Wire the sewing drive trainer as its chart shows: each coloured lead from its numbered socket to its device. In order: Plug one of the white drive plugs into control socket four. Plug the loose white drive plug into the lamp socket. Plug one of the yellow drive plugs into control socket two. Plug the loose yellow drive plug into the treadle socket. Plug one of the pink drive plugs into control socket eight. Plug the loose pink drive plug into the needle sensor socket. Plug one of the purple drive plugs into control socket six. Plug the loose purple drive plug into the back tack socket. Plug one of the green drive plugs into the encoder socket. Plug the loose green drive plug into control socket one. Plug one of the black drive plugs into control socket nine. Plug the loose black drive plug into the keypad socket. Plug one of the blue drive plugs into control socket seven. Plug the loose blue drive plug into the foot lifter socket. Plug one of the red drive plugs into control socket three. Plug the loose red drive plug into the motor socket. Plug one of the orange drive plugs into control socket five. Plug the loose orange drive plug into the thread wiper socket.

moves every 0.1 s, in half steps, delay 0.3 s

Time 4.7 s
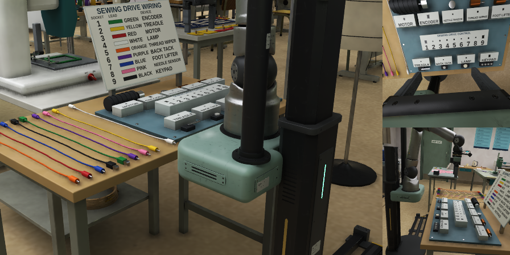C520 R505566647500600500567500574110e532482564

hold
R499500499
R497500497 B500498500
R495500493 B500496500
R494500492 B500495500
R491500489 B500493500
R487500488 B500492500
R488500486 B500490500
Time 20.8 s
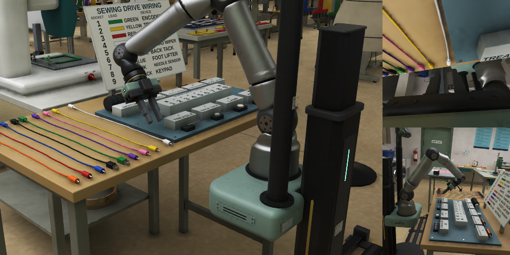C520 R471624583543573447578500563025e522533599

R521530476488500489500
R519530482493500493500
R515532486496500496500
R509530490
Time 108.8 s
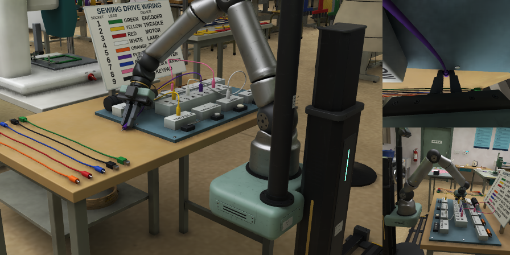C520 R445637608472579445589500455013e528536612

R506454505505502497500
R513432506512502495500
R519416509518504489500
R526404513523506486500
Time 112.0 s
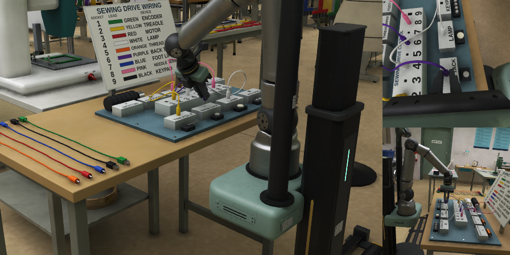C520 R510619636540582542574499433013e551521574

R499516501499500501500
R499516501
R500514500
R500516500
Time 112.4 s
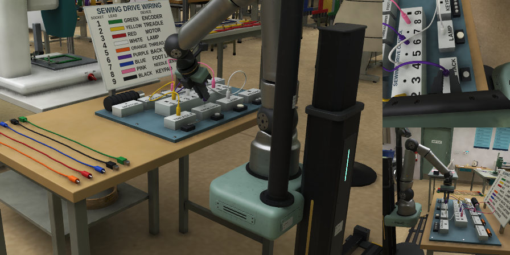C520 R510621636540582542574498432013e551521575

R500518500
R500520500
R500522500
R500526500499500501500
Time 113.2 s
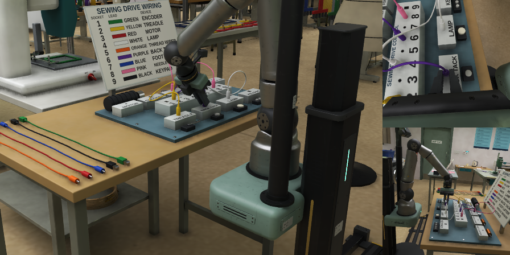C520 R509625636541581543574499432013e548521579

R500502500
R500500500
R500498500499500501511
R500498500499500501500
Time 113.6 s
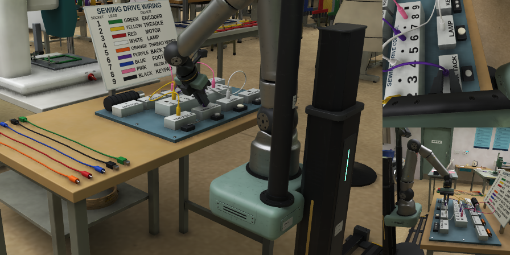C520 R509625636540581543574499432013e548521578

hold
R500500500
R500498500
R500484500
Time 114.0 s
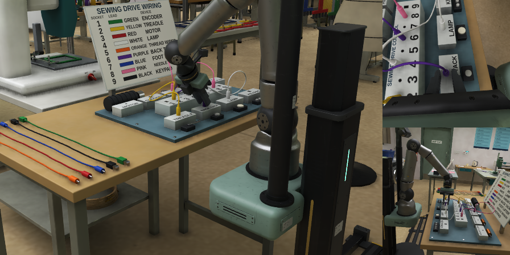C520 R510625636539582542574499433024e549521578

R500466500501500501500
R500448500496496504500
R497436500491490508504
R496430499484484512500
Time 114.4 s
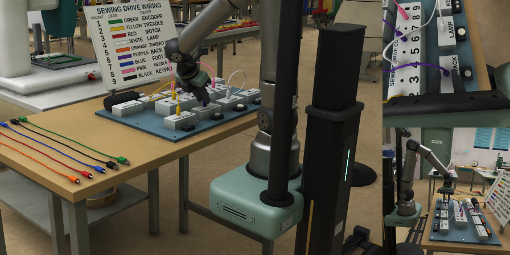C520 R509622636539582542574499432024e550521577

R496428496478480515500
R494428495475478516500
R491430492474478514500
R487436488474478514500
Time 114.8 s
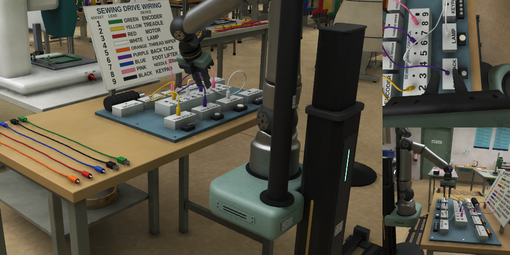C520 R509608636529588537580499440028e557521566

R483444483475476513500
R477452472474476511500
R470460462472476510500
R459472453474476509500
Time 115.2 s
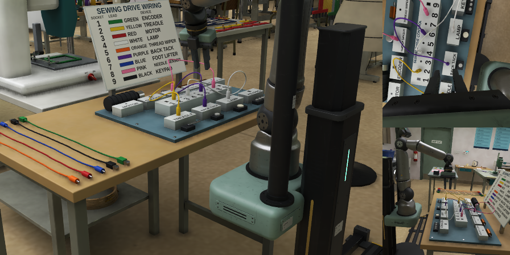C520 R506593633513597522589498455028e563521559

R453482445473476506500
R447492436472474504500
R441498431473474503500
R439502427473474503500
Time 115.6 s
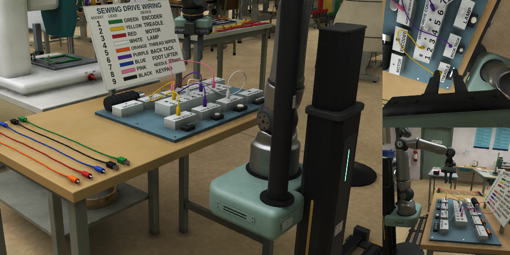C520 R499585624503600504596498473028e563521560

R441504425473474503500
R441510428475474501500
R441516428475472501500
R442522427476470500500
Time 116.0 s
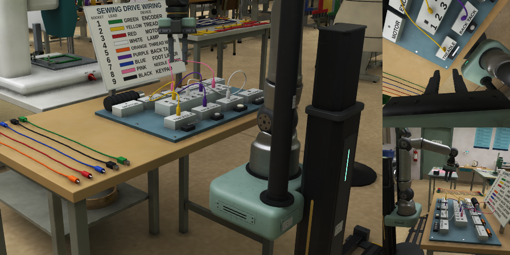C520 R486584609502599483600497494028e559521566

R442530427477470498500
R441540428479470497500
R444548431480470495500
R445556432483468492500
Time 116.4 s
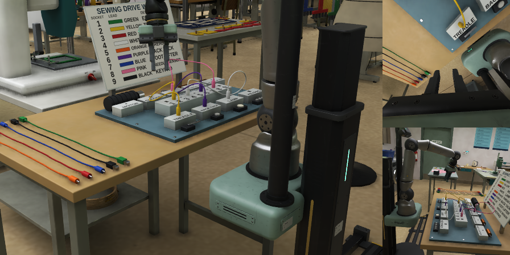C520 R473588592508594467599497517028e551521574

R447560434484468491500
R447562434484468494500
R448562435484470494500e407546541
R447562436485470492500
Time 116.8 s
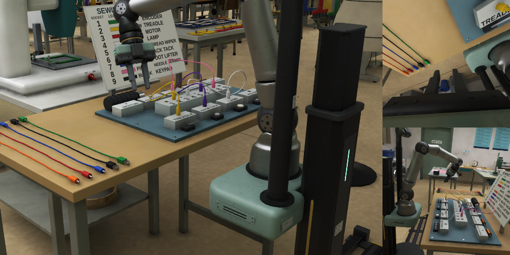C520 R460600577523587457591496540028e535525584

R447560439485470492500
R454554443487472494500
R461546454488478495500
R471532466491484498500
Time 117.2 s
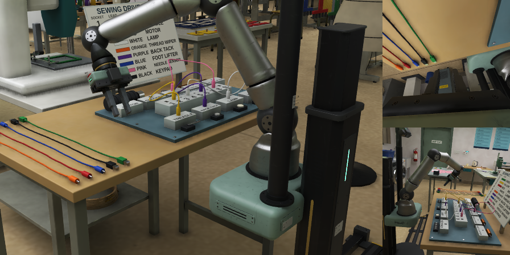C520 R448613562539580455579497562028e514535593

R482520478494490497500
R492508491497494500500
hold
hold
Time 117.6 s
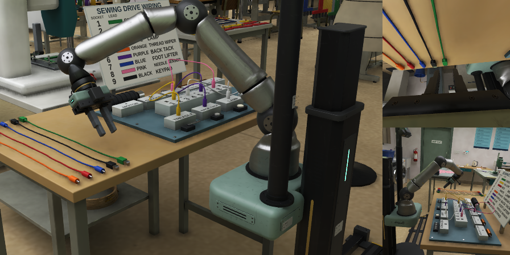C520 R440622553549575455568499574028e497548593

R500500500
R501502499499502499503
R507504495497502495500
R514510491494500492500
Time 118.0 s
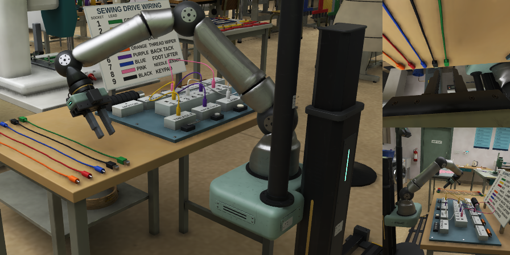C520 R440623552550575456566500575028e495549593

R522516482491500489500
R527520476486500485500
R528526474486500485500
R526530477488500487500
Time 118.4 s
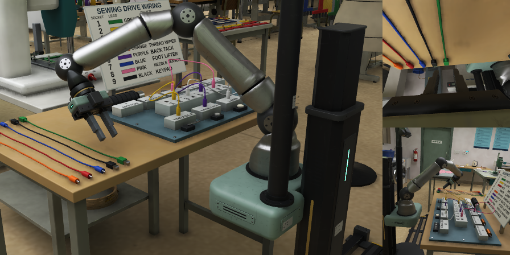C520 R442625550553571453567500574031e494550594

R523528480491500489500
R517528483493500493500
R515528486
R511528491
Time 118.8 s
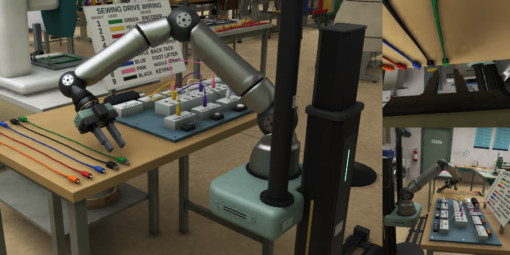C520 R448631545560560447567500574031e492554596

R507518495
hold
hold
R500498500500500500469
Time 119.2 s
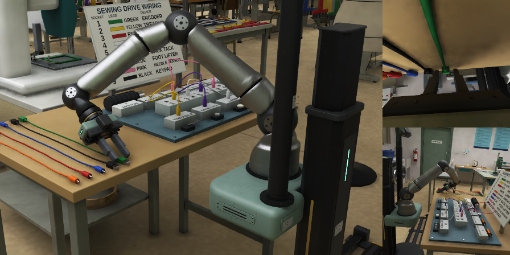C520 R451636542561557445567500574031e490556596

hold
R500500500
hold
hold
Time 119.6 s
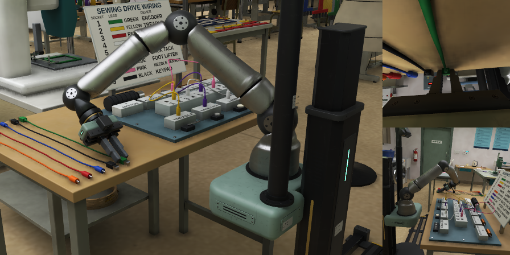C520 R451637542561557445567500574015e490556596

hold
R504482504501502501500
R512460511504506501500
R521440521509510505500
R527428530513516509500
R537422536519520512500
R542420540522522512500
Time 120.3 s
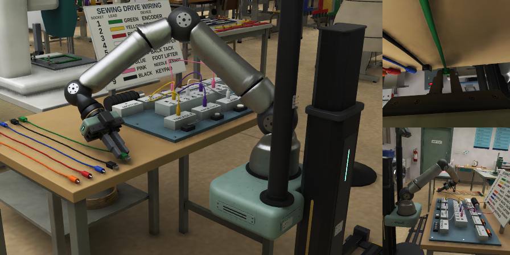C520 R452632543559559445568499573015e493552596

R541418542522524512500
R541418542522524512500
R542420543522524512500
R541420544523524510500
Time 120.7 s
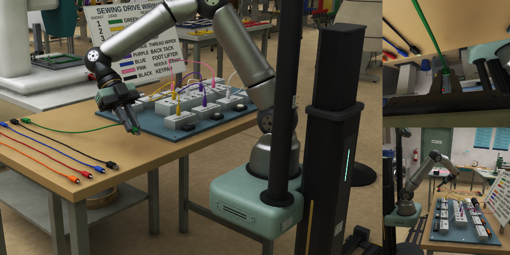C520 R460616551545571446579497562015e514535592

R539420546525524511500
R537422549525524511500
R531430555523524510500
R523440564523526510500
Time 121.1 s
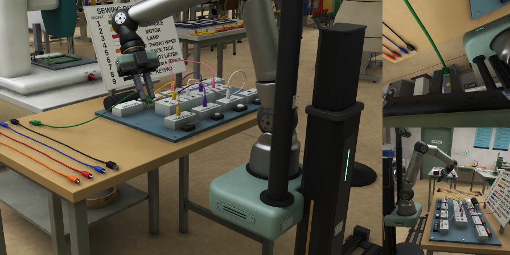C520 R469597561528583452589496545015e539523580

R515452573525526509500
R506464580526524507500
R494478591526524504500
R486490597527526503500
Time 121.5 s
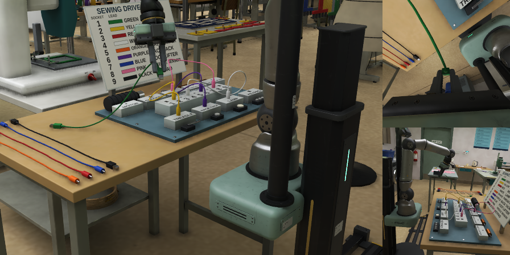C520 R476581573512593465597497525015e555520568

R477502603527526500500
R475508606527524500500
R472510609526524501500
R472510609526524501500
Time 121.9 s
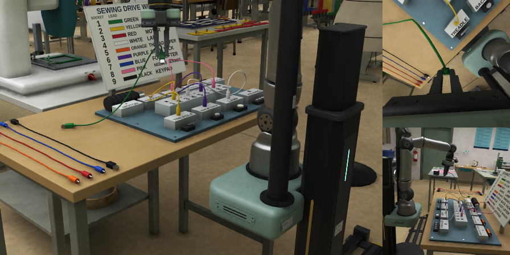C520 R475576593503598482600498505015e557520567

R472510609527526497500
R473510608527526494500
R473510608526524491500
R476510608526524491500
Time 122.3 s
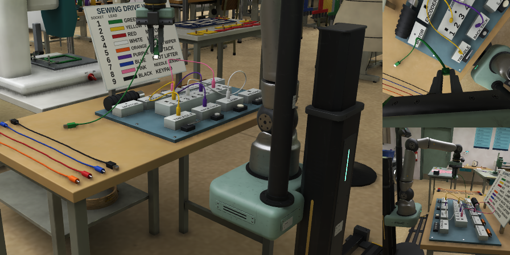C520 R470578617501600501599499486015e550521576

R476514605526526491500
R478520596525526490500e449526554
R482538580525524490500e453526547
R489554563523524489500
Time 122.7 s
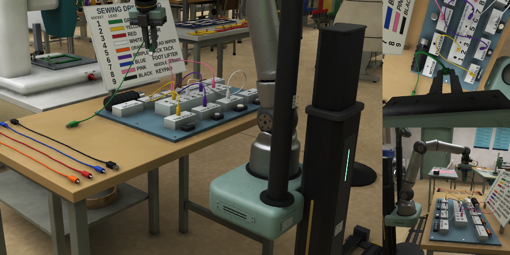C520 R464580642509598520594498466015e539524588

R494572537523524486500
R498588520523526486500
R505594507520524486500
R506596503516520488500
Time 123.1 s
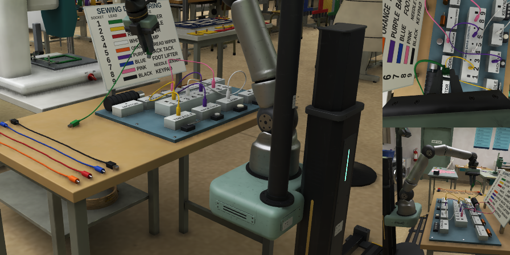C520 R461587660522591534585498448015e528530598

R503584500509512492500
R501568499
R500548500
R500530500
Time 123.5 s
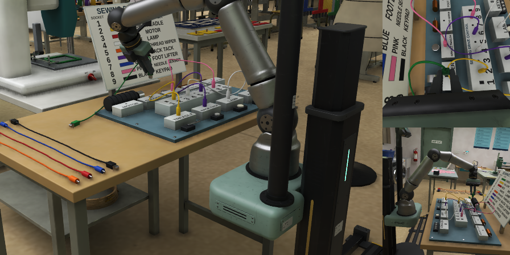C520 R461608663539582542574499433015e518536601

R501514499
hold
hold
hold
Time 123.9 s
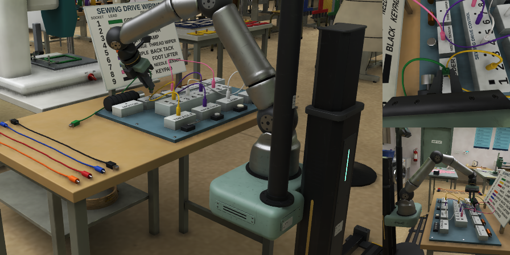C520 R461619663540581543573499432015e514538603

R489500509
R481500518
R479500521
R481500518e487516518
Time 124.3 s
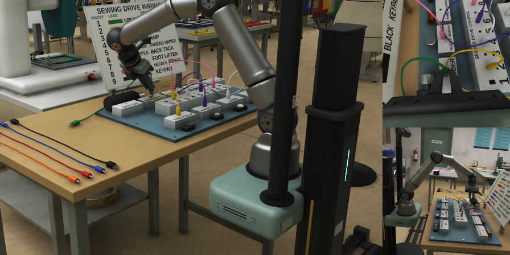C520 R461620663540581542573499432015e514538603

R488500511
R496500504
hold
hold
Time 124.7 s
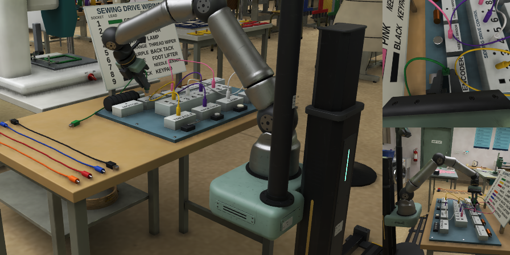C520 R457620667540581542573499432015e511542606

R505508494501498501500
R508516488500498503500
R513512485
R519504482
R523498480
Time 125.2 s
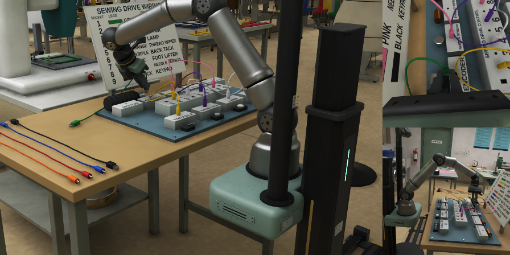C520 R457620667540581543574500432015e511542606

R524500479
R524500476
R525500474
R524500476
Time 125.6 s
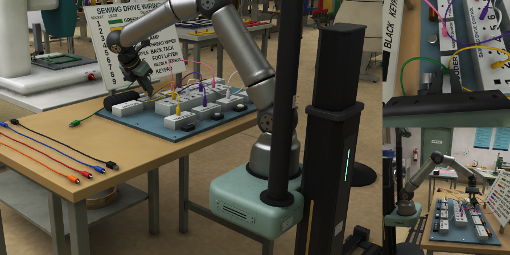C520 R461622663539582543574500433015e514538603

R521500479
R510500482
R498500487
R487500502
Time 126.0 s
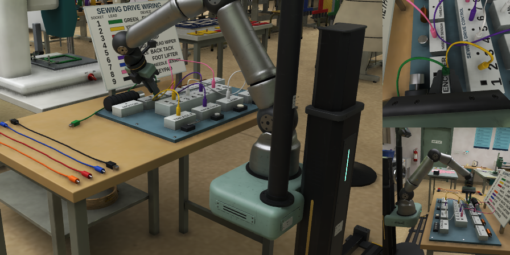C520 R466622658539582543574500433015e519535600

R480500517
R476500527
R475498531
R480492528
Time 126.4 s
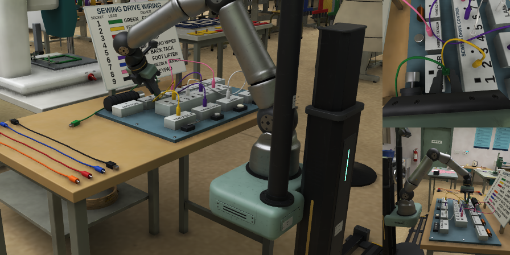C520 R467622655539582543574500433015e519534599

R487486521
R495488512
hold
hold
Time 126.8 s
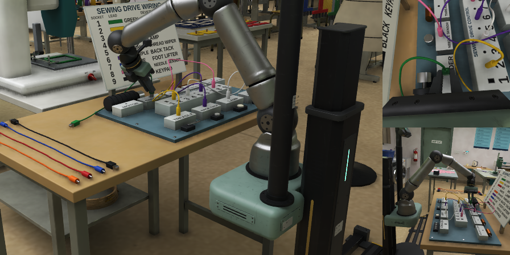C520 R461621661539582543574500433015e515538602

hold
R500508497
R500516497
R500518500499500501500
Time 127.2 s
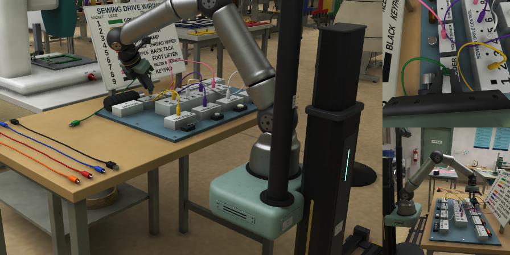C520 R461620663539582543574500433015e514538603

R500514500
R500514500
R500518500e498506511
R500520500
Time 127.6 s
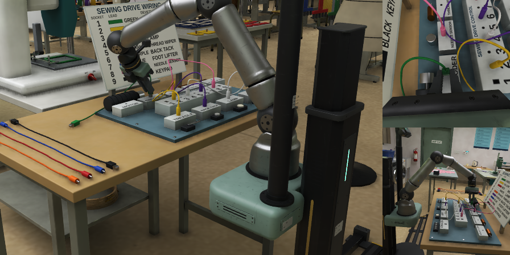C520 R461623663538582542574500433015e514539603

R500522500
R500528500
R501530501
hold
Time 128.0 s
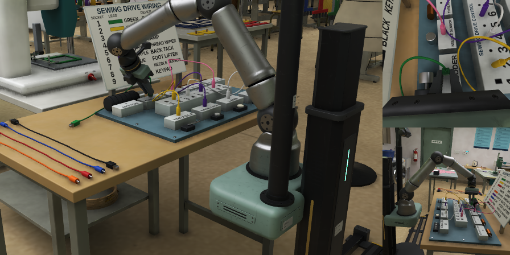C520 R461624663538582543574501433015e514539604

hold
R503512500
R503502500
R503500500
R503498500499500499510
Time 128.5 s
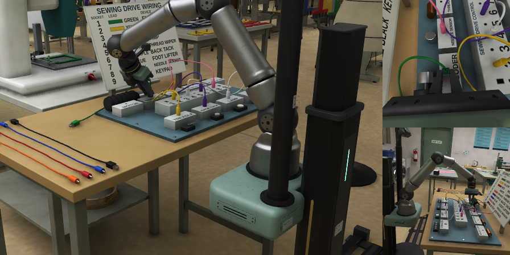C520 R461625663539581543574501433015e513540604

R501498499499500499509
hold
R500500500
R500498500
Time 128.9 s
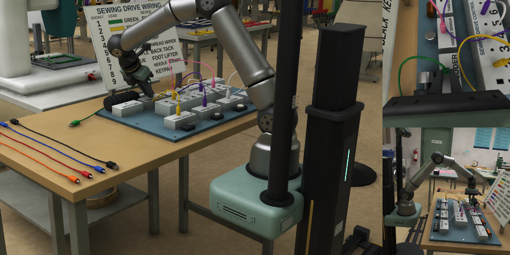C520 R461625663538582543574500433020e513539604

R500486500
R500468500
R500448500499500504500
R499432499493500507504
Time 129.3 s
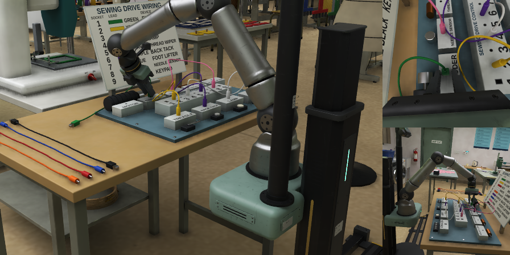C520 R461625663539582542574500433024e514539604

R497418497485500514500
R494408495478498518500
R490406491476498521500
R482412487476498521500
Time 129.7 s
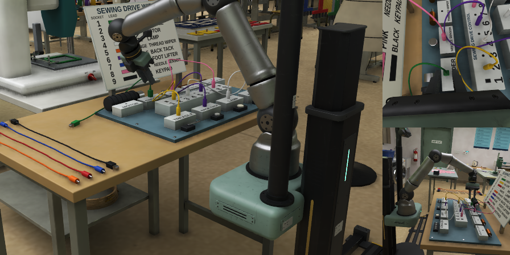C520 R461612662535585539574500433028e517536602

R468426479474498523500
R451442467473498524500
R431464457474500523500e483518525
R418482448474500523500
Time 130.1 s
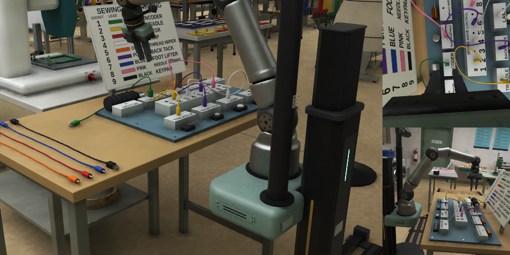C520 R457591660519595523575500434028e524533601

R412500445473498521500
R413514444473498521500
R418534448473498524500
R427550453473498524500
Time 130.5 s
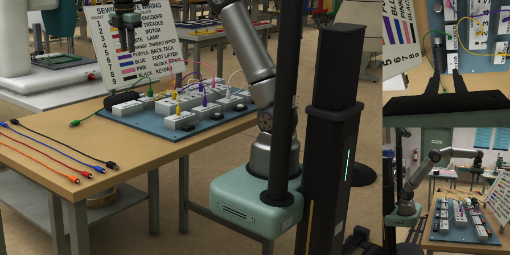C520 R441584650502600503576500435028e521536606

R440566459473498524500
R448578465474500523500
R462578474476500521500
R469574480478498518500
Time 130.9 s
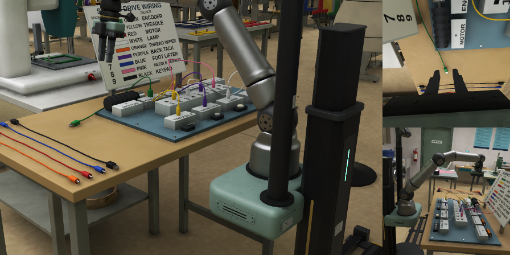C520 R424593638485597482577500436028e515541610

R481556488485500514500
R488540492491500508500e504514522
R494520495496500504500
R497508500499500501500
